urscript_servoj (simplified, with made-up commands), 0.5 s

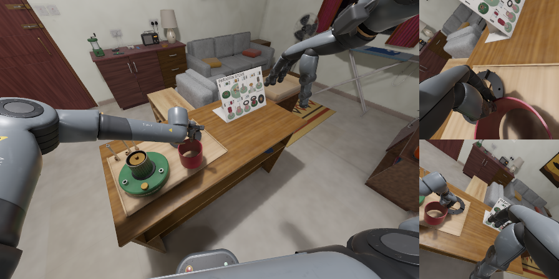R joints 36 91 6 114 -83 90 -157, 439 -245 485, 0 0 -100, 97 25 0, 96, tips 17 -13 122, 29 106 123, 6 107 125, -18 107 121. L joints 89 42 -106 95 56 -44 79, 639 20 135, -7 2 -100, -97 23 8, 0, tips 17 -38 123, 24 -51 125, 6 -50 124, -13 -40 62. Torso joints 705. Camera 130 -10 660, 68 -8 -73, -12 -99 0
right: servoj([0.6288, 1.5893, 0.1093, 1.9897, -1.4499, 1.5777, -2.7456])
right: rq_move(0)
right: set_thumb([0.017, -0.013, 0.122])
right: set_index([0.029, 0.106, 0.123])
right: set_middle([0.006, 0.107, 0.125])
right: set_ring([-0.018, 0.107, 0.121])
left: servoj([1.5589, 0.7338, -1.8553, 1.6523, 0.9734, -0.7713, 1.3858])
left: rq_move(255)
left: set_thumb([0.017, -0.038, 0.123])
left: set_index([0.024, -0.051, 0.125])
left: set_middle([0.006, -0.050, 0.124])
left: set_ring([-0.013, -0.040, 0.062])
set_torso([0.705])

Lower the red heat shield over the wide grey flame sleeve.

right: servoj([0.6243, 1.5890, 0.1151, 1.9912, -1.4496, 1.5785, -2.7452])
left: servoj([1.5716, 0.7406, -1.8502, 1.6621, 1.0014, -0.7836, 1.3676])
left: set_thumb([0.023, -0.073, 0.104])
left: set_index([0.022, -0.030, 0.115])
left: set_middle([0.006, -0.033, 0.114])
left: set_ring([-0.013, -0.041, 0.057])
